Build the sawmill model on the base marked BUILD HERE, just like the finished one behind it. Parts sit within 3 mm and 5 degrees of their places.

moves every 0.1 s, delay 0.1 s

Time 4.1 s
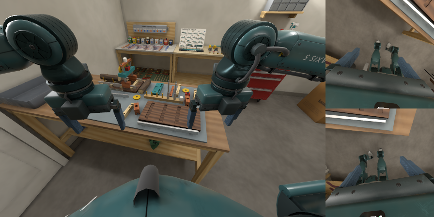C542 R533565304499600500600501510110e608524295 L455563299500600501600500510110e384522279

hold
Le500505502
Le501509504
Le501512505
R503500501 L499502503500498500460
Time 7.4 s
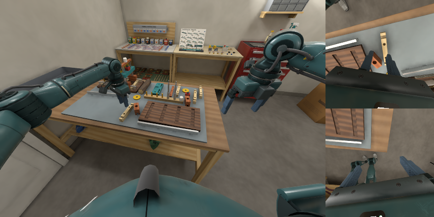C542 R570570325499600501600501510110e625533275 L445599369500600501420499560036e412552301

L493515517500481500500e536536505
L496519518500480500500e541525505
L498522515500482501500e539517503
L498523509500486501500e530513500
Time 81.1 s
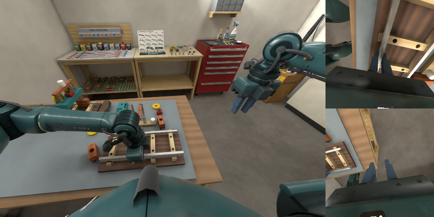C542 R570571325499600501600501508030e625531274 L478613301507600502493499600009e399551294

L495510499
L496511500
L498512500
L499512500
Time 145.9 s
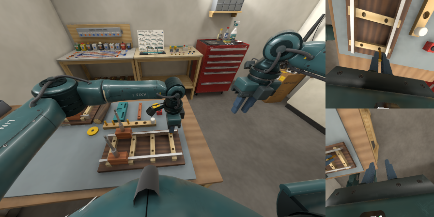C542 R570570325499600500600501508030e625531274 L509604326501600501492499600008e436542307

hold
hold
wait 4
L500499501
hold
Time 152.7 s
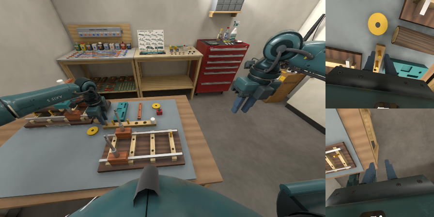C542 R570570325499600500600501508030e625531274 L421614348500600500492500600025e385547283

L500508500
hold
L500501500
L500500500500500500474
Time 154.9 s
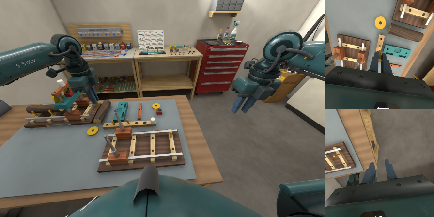C542 R570570325499600500600501508030e625531274 L429571345500600500492500600008e387529284

L554484481
L558494480
L558500480
L558504479e526494518
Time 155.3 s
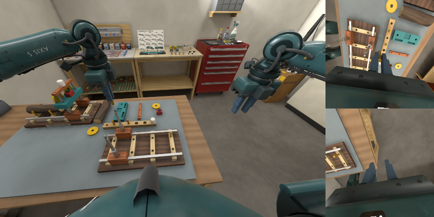C542 R570570325499600500600501508030e625531274 L456567335499600500492500600008e395526291

L558507479
L556512480
L553521482
L543535486
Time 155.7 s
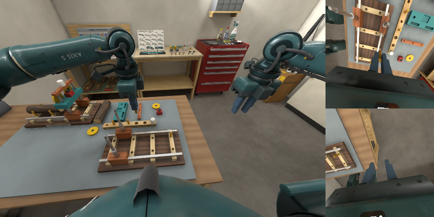C542 R570570325499600500600501508030e625531274 L478573327499600500492500600008e409526299

L531546489
L516549494
L505547498
L501540499
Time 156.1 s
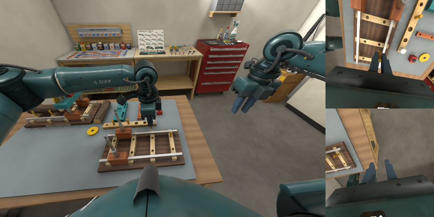C542 R570570325499600500600501508030e625531274 L487593324500600500492500600008e415536302

L500532500
L500522500
L500513500
L499506500
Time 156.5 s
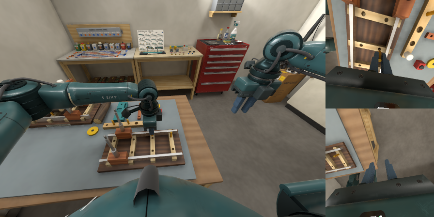C542 R570570325499600500600501508030e625531274 L487604324500600500492500600008e415541303

hold
hold
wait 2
L500504500500499500500
L501508499
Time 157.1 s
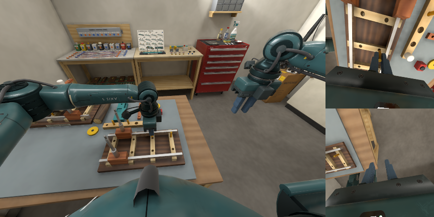C542 R570570325499600500600501508030e625531274 L487606324500600500491500600008e415542303

L501507499
L500504500
L500503500
L500503500
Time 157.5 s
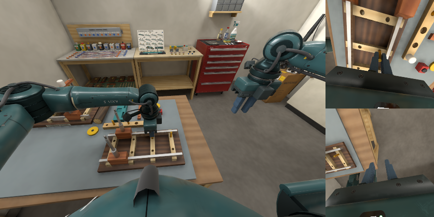C542 R570570325499600500600501508030e625531274 L487608324500600500491500600008e415543303

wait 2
L500499500
L500497500
hold
L500498499
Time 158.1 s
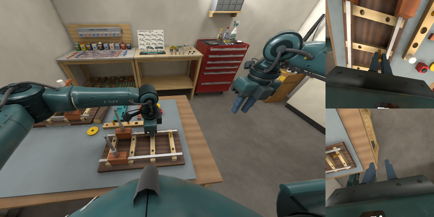C542 R570570325499600500600501508030e625531274 L487607324500600500491500600008e415543303

L500500499
L500502500
L500504500e500499500
L500503500e500498500
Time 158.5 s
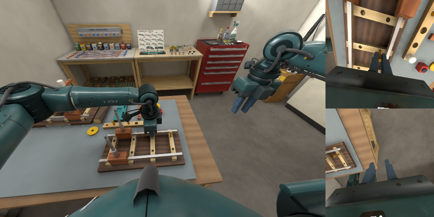C542 R570571325499600500600501508030e625531274 L487608324500600500491500600008e415543303

hold
L500501500
hold
hold
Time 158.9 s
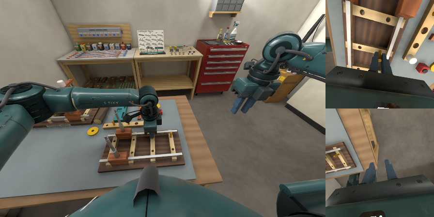C542 R570571325499600500600501508030e625531274 L487609324500600500491500600008e415543303

L500504500
L500508500
L500508500
L500506501500500500510
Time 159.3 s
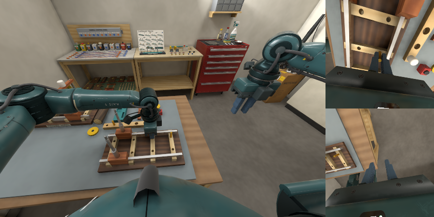C542 R570571325499600500600501508030e625531274 L487611324500600500491500600008e416545303

hold
L500501500
hold
hold
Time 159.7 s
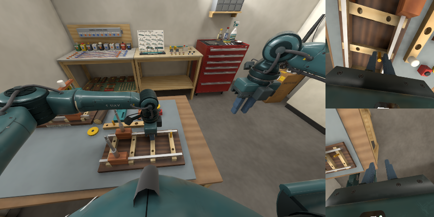C542 R570571325499600500600501508030e625531274 L487612324500600500491500600018e416545303

hold
hold
hold
hold
hold
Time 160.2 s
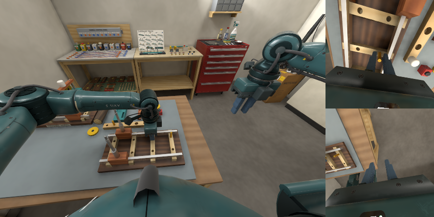C542 R570571325499600500600501508030e625531274 L487612324500600500491500600018e416545303

L500490500
L500480500
L500475500
L499471500
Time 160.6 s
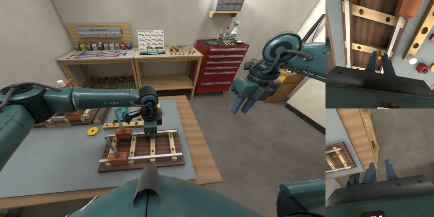C542 R570571325499600500600501508030e625531274 L487605324500600500491500600018e415542303

L497461501
L493453503500500500507
L481451508
L468453514
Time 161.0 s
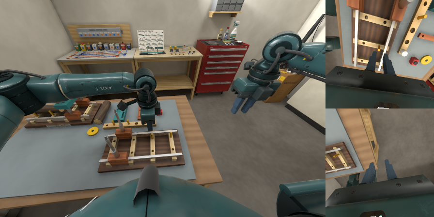C542 R570571325499600500600501508030e625531274 L484588325500600500491500600025e411532301

L458461518
L452469521
L448476523
L446481523
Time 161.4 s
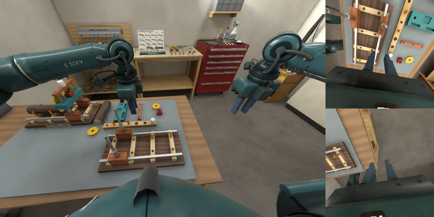C542 R570571325499600500600501508030e625531274 L465572333500600500491500600025e400527294

L444486524
L444493524
L449509523
L457528519
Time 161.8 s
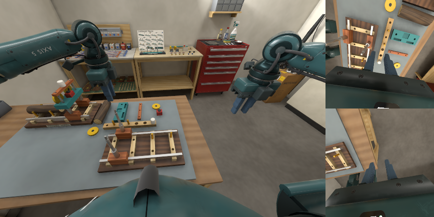C542 R570571325499600500600501508030e625531274 L441567344500600500491500600025e391528288

L474545512e490516493
L490556505
L498556501
L500550500
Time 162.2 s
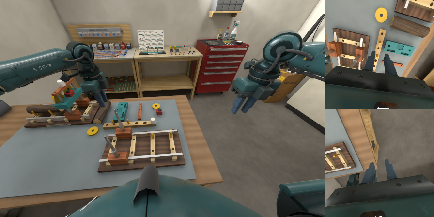C542 R570571325499600500600501508030e625531274 L431587348500600499491501600025e389536286

L500541499
L501532500
L501522500
L500514500
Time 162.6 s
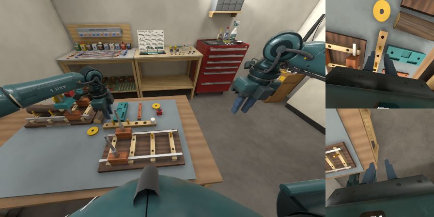C542 R570571325499600500600501508030e625531274 L431604348500600500491500600025e389543287

L500506500
hold
hold
hold
hold
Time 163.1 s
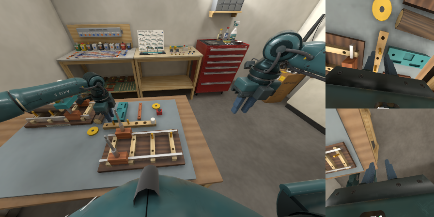C542 R570571325499600500600501508030e625531274 L431607348500600500491500600025e389544287

L500508501501501499500
L500515501
L499518500
L500517500
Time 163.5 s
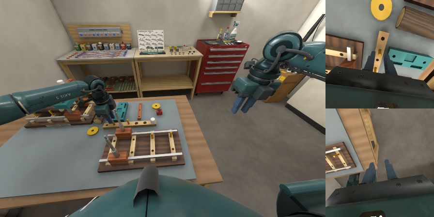C542 R570571325499600500600501508030e625531274 L431612349501600501492499600025e389546286

L500514500
L500509500
hold
L500501500
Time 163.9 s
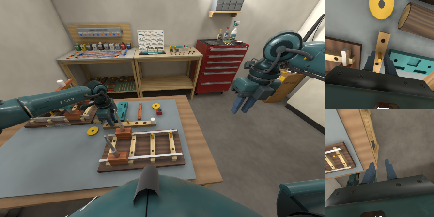C542 R570571325499600500600501508030e625531274 L431616348501600501492499600025e389548287

L500500500500501500474
hold
hold
hold
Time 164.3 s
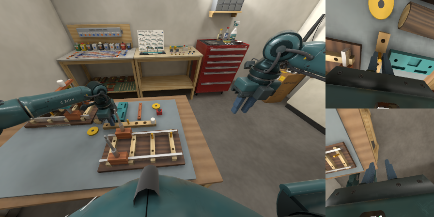C542 R570571325499600500600501508030e625531274 L431616348501600501493499600008e389548287

hold
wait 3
L500491500
L500481500
L500474500
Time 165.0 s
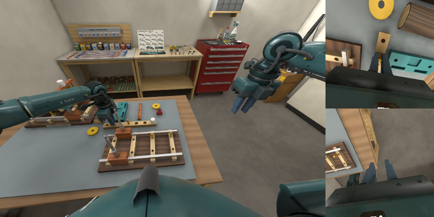C542 R570571325499600500600501508030e625531274 L431612348501600501493499600008e389546286

L500471500
L500462500
L501452500
L508446496e500475499
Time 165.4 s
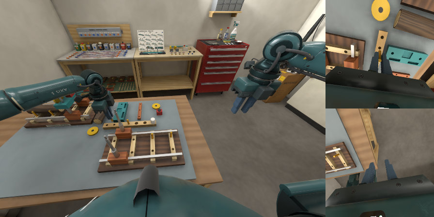C542 R570571325499600500600501508030e625531274 L431599348501600501493499600008e388540286

L517448491e503475501
L531457485e508478505
L543468479e512484509
L549480476
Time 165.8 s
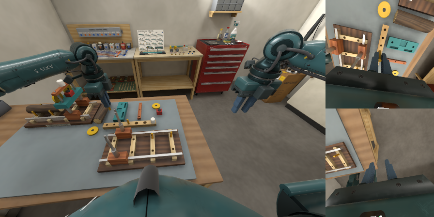C542 R570570325499600500600501508030e625531274 L444577342501600501493499600008e391530288

L552487475
L554492474
L554494474
L555495473
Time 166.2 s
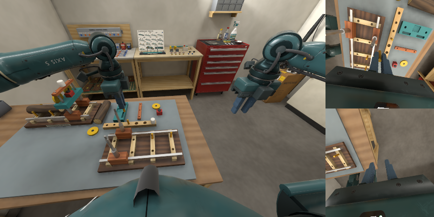C542 R570571325499600500600501508030e625531274 L467572330500600501493499600008e401527295

L555495473
L554497474e537490515
L554500474
L553506474500499500500
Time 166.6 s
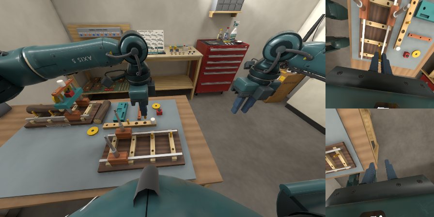C542 R570570325499600500600501508030e625531274 L491571319500600501493499600008e418523302

L551515476
L540531481
L527543487
L514548494
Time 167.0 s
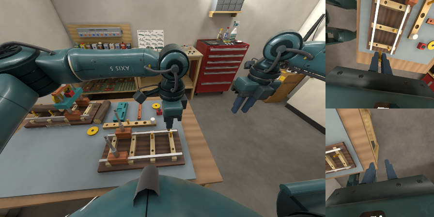C542 R570570325499600500600501508030e624531274 L508581310500600501492499600008e433528306

L504545499
L500539500
L500530500
L500521500
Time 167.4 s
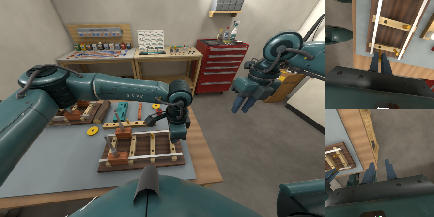C542 R570570325499600500600501508030e625531274 L510599310500600501492499600008e435537307

L500513500
L500506500
hold
hold
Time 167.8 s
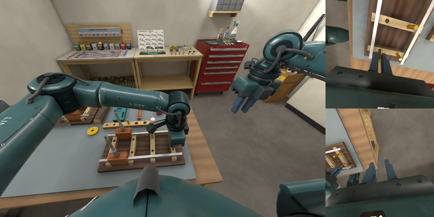C542 R570570325499600500600501508030e625531274 L510604310501600501492499600008e435539307

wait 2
L500504501
L501509501
L501508500
L500505500
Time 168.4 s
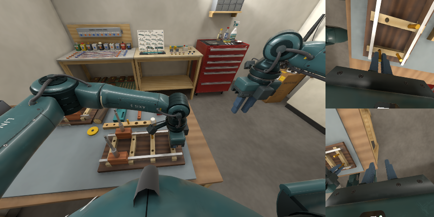C542 R570570325499600500600501508030e625531274 L510607310501600501492499600008e436540307

L500504500
L500503500
L500502500500500499500
hold
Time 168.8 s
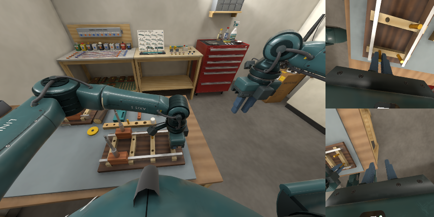C542 R570570325499600500600501508030e625531274 L510608310501600501492500600008e436541307

hold
hold
L500504500
L500508500500500501500
L501508500
